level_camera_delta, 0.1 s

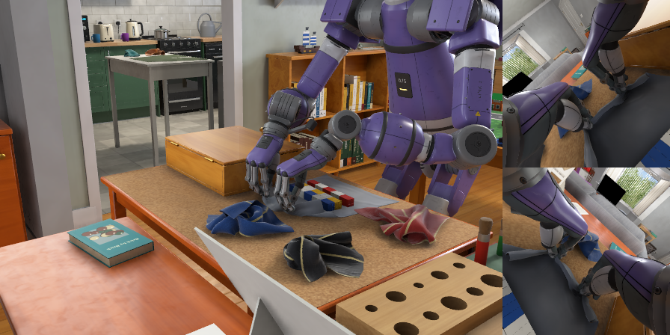R 33 430 1176, 0 100 0, -61 0 -79, 0, tips 15 44 125, 22 50 126, 4 48 126, -13 47 122. L 83 432 1092, -13 99 -8, 95 15 28, 0, tips 15 -42 125, 21 -52 126, 7 -50 126, -12 -47 122. Base. Camera 1239, 0 30 95, 100 1 0

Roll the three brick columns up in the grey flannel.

R498506499t504538480i497477489m501488493r500500500 L498504499501500499500t505463480i497522489m498510494r500500500
